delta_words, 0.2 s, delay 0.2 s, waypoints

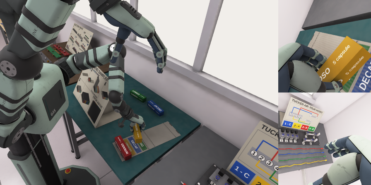R 4 167 342, 0 100 0, 99 0 -14, 81, tips 13 -10 103, 18 89 104, 3 90 105, -11 90 102. L 32 751 679, 0 100 0, -99 0 -15, 30, tips 14 -15 105, 17 -58 106, 4 -58 105, -10 -58 103. Base. Camera 1689, 3 59 81, 100 -6 0

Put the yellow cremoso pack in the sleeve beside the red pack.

R right 0 tipaway 0 L left 19 down 16 near 41 ccw 20 close 15t501482496i499511498m500504498r500503500 B500500500
